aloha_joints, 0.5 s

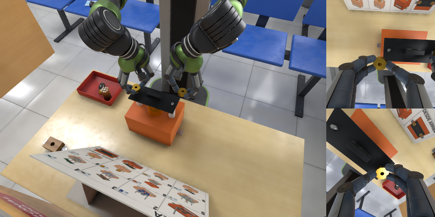R joints -18 15 83 36 -111 74, 500 -28 197, 4 -4 -100, 68 -73 6, 17, tips 0 -16 143, 12 18 145, -12 18 145. L joints -5 3 102 40 -99 90, 495 121 220, 13 0 -99, -17 -98 -3, 19, tips 0 19 144, 12 -18 146, -12 -16 146. Torso joints 805. Base. Camera 888 181 693, -54 -17 -82, -27 96 -2
[-0.079, 0.050, 1.774, 0.691, -1.731, 1.576, 0.15, 0.000, 0.019, 0.144, 0.012, -0.018, 0.146, -0.012, -0.016, 0.146, -0.317, 0.268, 1.441, 0.620, -1.934, 1.300, 0.14, 0.000, -0.016, 0.143, 0.012, 0.018, 0.145, -0.012, 0.018, 0.145, 0.805, 0.000, 0.000, 0.000]

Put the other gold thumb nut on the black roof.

[-0.200, 0.050, 1.783, 0.326, -1.269, 2.632, 0.03, 0.000, -0.002, 0.135, 0.012, 0.001, 0.138, -0.012, -0.001, 0.140, -0.317, 0.267, 1.443, 0.620, -1.935, 1.301, 0.02, 0.000, 0.013, 0.127, 0.012, -0.008, 0.132, -0.012, -0.010, 0.132, 0.805, 0.000, 0.000, 0.000]
